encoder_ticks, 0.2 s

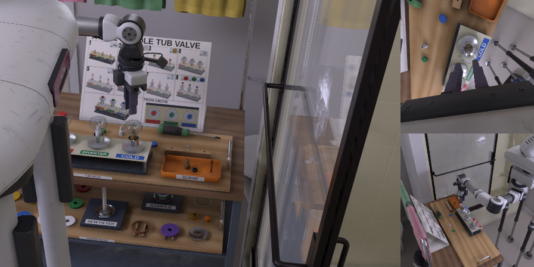R joints -18 106 84 113 72 90 -30, 571 -288 1039, -1 2 -100, -92 -40 0, 22. Torso joints 671. Base. Camera -644 -339 1700, 85 -10 -52, -8 -99 7
1848,3259,2999,3335,2867,3074,1708,22,671,0,0,2048

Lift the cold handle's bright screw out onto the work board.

1862,3244,3012,3333,2884,3063,1738,22,671,0,0,2048
